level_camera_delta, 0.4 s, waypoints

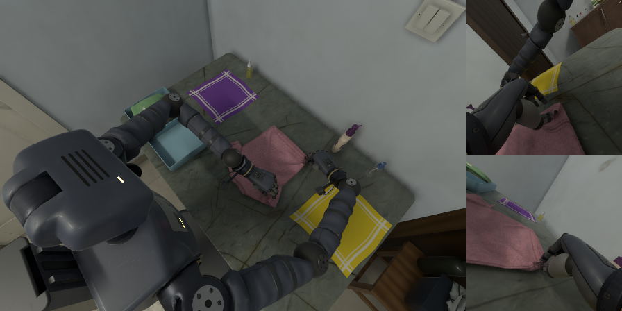R 312 850 393, -26 86 44, -27 -50 82, 0, tips 13 42 125, 17 52 126, 6 45 62, -10 43 56, -22 41 51. L 130 827 227, 38 89 -24, -77 45 46, 10, tips 15 -29 125, 15 -64 125, 6 -44 74, -10 -40 66, -22 -39 60. Base. Camera 876, -2 90 44, 100 2 0

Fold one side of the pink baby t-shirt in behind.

R500500500t508543473i509457471m500500500r500500500l501499501 L506522493499501498501t500500500i500500500m500500500r500500500l500500500 B500500500
